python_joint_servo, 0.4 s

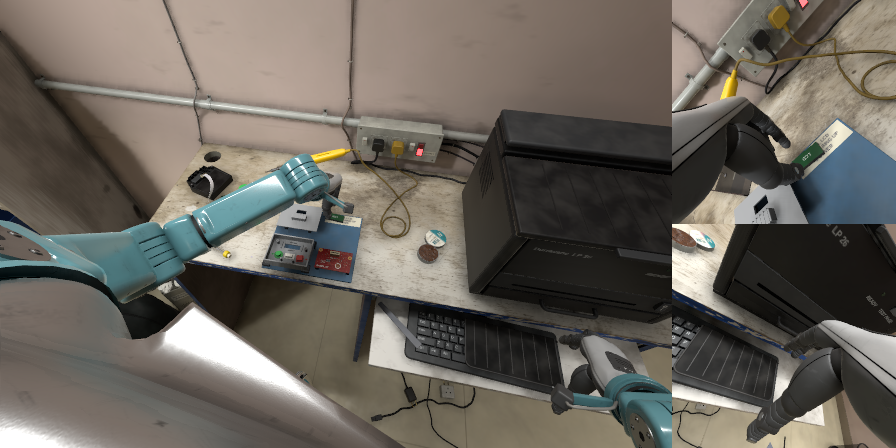R joints 2 29 -19 123 8 -75 31, 412 -232 68, 0 0 -100, 100 0 0, 96, tips 15 -12 123, 21 106 124, 4 106 125. L joints 24 33 -28 94 13 -67 45, 528 299 44, 0 -1 -100, -97 -26 0, 14, tips 15 -26 124, 16 -68 126, 7 -44 74. Torso joints 329. Base. Head 31 53. Camera 123 38 626, 51 31 -80, 52 -85 0
right.servo_j([0.035, 0.505, -0.326, 2.143, 0.139, -1.301, 0.542])
right.gripper.move(0.096)
right.move_thumb(0.015, -0.012, 0.123)
right.move_index(0.021, 0.106, 0.124)
right.move_middle(0.004, 0.106, 0.125)
left.servo_j([0.425, 0.578, -0.494, 1.638, 0.218, -1.167, 0.783])
left.gripper.move(0.014)
left.move_thumb(0.015, -0.026, 0.124)
left.move_index(0.016, -0.068, 0.126)
left.move_middle(0.007, -0.044, 0.074)
torso.move(0.329)
base.move(0.000, 0.000, 0.000)
head.move(0.548, 0.933)

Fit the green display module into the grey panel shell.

left.servo_j([0.423, 0.545, -0.510, 1.598, 0.184, -1.139, 0.794])
left.gripper.move(0.013)
left.move_thumb(0.015, -0.028, 0.124)
left.move_index(0.015, -0.066, 0.125)
left.move_middle(0.006, -0.044, 0.074)
